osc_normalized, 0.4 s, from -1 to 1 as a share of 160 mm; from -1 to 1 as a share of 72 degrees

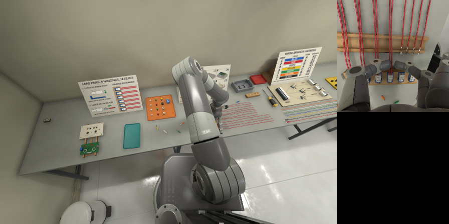R 520 -174 40, -8 -3 -100, -98 -19 9, 6, tips 0 -16 158, 30 125 157, 0 13 160, -30 125 157. Base. Camera 9 157 986, 53 0 -85, 1 -100 0

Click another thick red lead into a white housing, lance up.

[-0.030, -0.424, -0.012, 0.004, 0.042, 0.022, 0.93, 0.000, 0.000, 0.000, 0.000, 0.000, 0.000, 0.000, 0.000, 0.000, 0.000, 0.000, 0.000, 0.000, 0.000, 0.000]
